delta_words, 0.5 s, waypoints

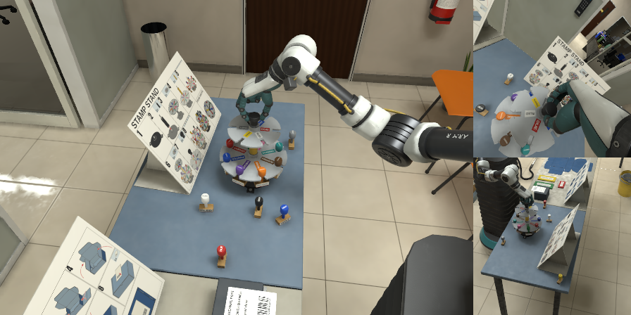R 44 631 794, 0 100 0, -99 0 14, 26, tips 15 28 124, 24 69 125, 6 70 125, -10 40 64, -21 39 58. Base. Camera 888, -1 71 71, 100 1 0

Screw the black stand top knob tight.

R left 2 near 1 cw 58 close 16t503529489i498484495m499482494r500500495l501500496
